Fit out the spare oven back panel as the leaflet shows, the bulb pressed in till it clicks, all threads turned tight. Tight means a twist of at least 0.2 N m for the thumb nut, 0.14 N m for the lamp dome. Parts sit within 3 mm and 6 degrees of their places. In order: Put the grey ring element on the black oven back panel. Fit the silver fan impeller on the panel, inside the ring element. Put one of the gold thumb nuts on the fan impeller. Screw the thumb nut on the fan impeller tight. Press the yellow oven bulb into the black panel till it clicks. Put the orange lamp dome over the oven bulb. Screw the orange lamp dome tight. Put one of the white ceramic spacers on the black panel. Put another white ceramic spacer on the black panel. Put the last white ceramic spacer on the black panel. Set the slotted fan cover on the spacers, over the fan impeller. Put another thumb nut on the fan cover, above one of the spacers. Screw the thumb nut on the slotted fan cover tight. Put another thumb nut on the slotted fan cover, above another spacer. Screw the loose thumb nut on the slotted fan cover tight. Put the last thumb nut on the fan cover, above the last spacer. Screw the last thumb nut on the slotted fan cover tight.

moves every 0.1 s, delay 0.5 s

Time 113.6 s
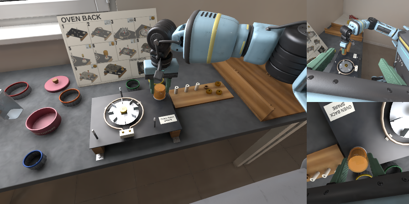C548 R507604353500600500400500501047e573541315 L428519309592532523524500403110e374562248 E486549

R501501500499554500500
R501501500499554499500
R501501500499554499500e497495500
R501501499499554500500
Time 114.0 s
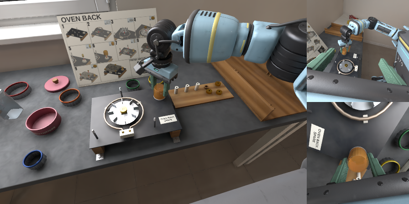C548 R506604353500600500432500573047e572540315 L428519309592532523524500403110e374562248 E486549

R501501499499553500500
R501501499499553499500
R501501499499554499500
R501501499499554500500
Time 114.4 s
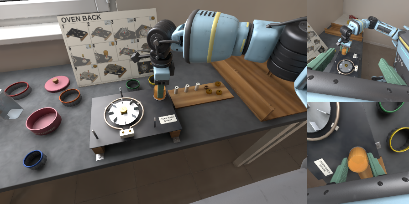C548 R506604354500600500507500600047e572540315 L428520309592532523524500403110e374562248 E486549

R501501499500554500500e498493500
R501501499500554500500
R500501499499553500500
R500501499499553500500
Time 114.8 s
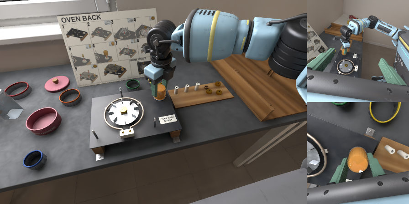C548 R507605354500600501577500564047e572538315 L428520309592532523524500403110e374562248 E486549

R500501499500554500500
R500501499500554499500
R500501499500554499500
R500501499500554500500
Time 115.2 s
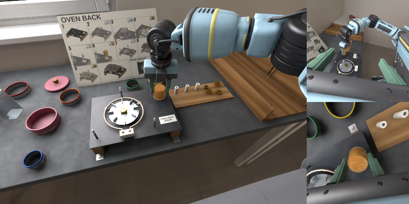C548 R507604354500600501599500488047e571536315 L428520309592532523524500403110e374562248 E486549

R500501499500553500500e497494500
R500501499499541500500
R500501499499520500500
hold
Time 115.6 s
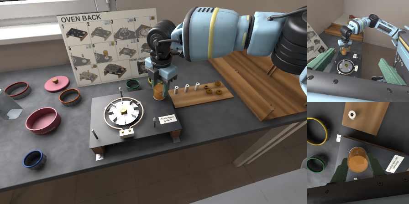C548 R507605354500600500559500419047e571535315 L428519309592532523524500403110e374562248 E486549

hold
R500501499500500500511
hold
hold
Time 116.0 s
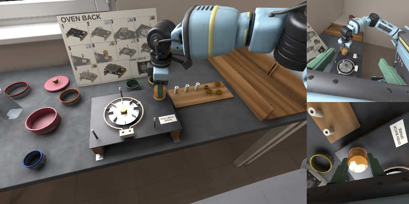C548 R507604353500600500489500401047e570532314 L428519309592532523524500403110e374562248 E486549

hold
R500499501499496500500
R500499501499478500500
R500500500500457500500
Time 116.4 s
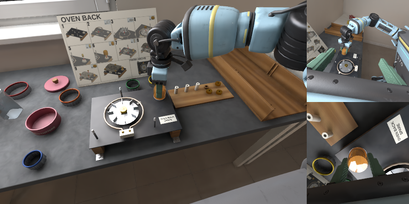C548 R507604353500600501485501401047e571532314 L428519309592532523524500403110e374562248 E486549

R500500500500448500500
R500500500500447500500
R500500500500447501500e502502500
R500500500500446501500
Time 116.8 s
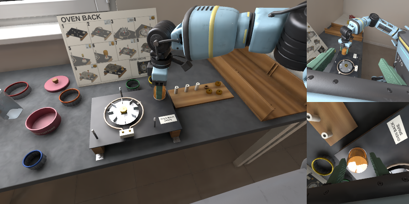C548 R507605353500600500487500401058e570533314 L428519309592532523524500403110e374562248 E486549

R500500501500446500500
R500501500500447500500
R499500500500447501500
R500500500500446501500
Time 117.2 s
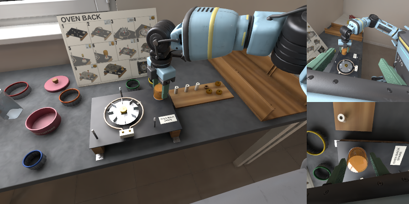C548 R507604353500600500555499417058e571535315 L428519309592532523524500403110e374562248 E486549

R500500500500446500500e500501500
R500500500500446500500
R499499500500446500500
R500500500500447500500
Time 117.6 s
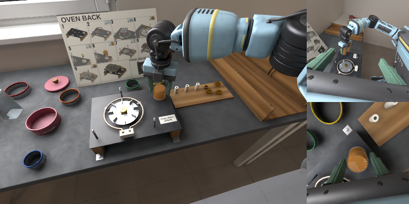C548 R507605353500600500596500473058e571537315 L428519309592532523524500403110e374562248 E486549

R500500500500447501500
R501500500500446501500e502501500
R500500500500446500500
R499500500500447500500
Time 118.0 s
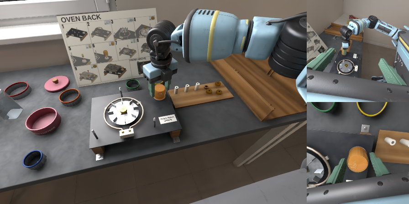C548 R507605353500600500580500560058e572538315 L428519309592532523524500403110e374562248 E486549

R500501500500447500500
R500500501500446500500
R500500500500446500500e500500500
R500500499500446500500
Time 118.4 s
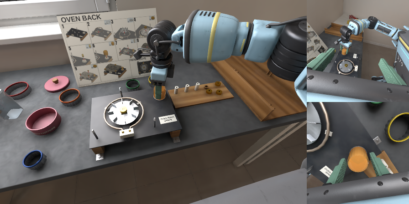C548 R507605353500600500511500599058e572539315 L428519309592532523524500403110e374562248 E486549

R500499500500447500500
R500500500499447500500
R500500500499447500500
R500501500500446500500e500500500
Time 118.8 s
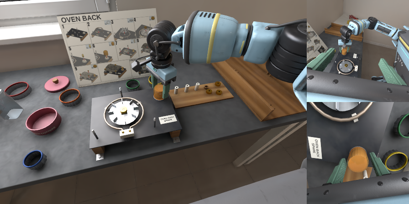C548 R507605354500600500436500577058e572541315 L428520309592532523524500403110e374562248 E486549

R500500500500446500500
R500499500500450500500
R500500500500469500500
R500500500500489500500
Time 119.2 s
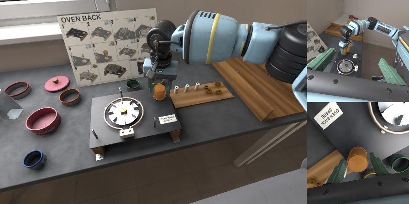C548 R507605353500600500400500506058e572541315 L428519309592532523524500403110e374562248 E486549

hold
R500500500500500500497
hold
R500500501500501500497
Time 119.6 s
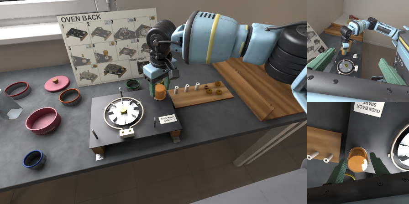C548 R507605353500600500426500433058e572542315 L428519309592532523524500403110e374562248 E486549

R500500500500501500497
R500500500
R500500500500500500497
hold
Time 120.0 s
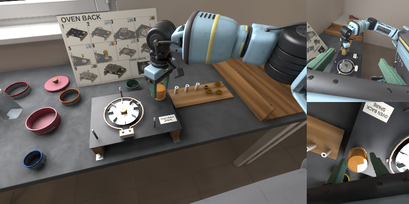C548 R507605353500600500433500426057e572542315 L428519309592532523524500403110e374562248 E486549

R500500500500500500497
hold
R500500500500500500497
hold
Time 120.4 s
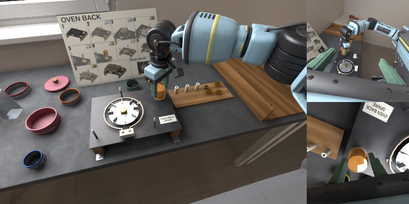C548 R507605353500600500432500426052e572542315 L428519309592532523524500403110e374562248 E486549

hold
R500500500500503500500
R500500500500522500500
R500500500500543500500
R500500500500552500500e499495500
R500500500500553500500
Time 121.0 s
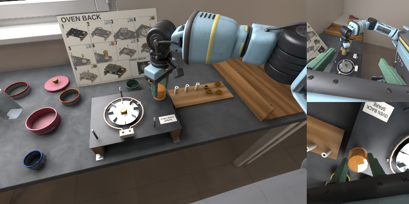C548 R507605353500600500432500426047e572542315 L428519309592532523524500403110e374562248 E486549

R500500500500554500500
R500500500500554500500
R500500500500554499500
R500500500500554499500
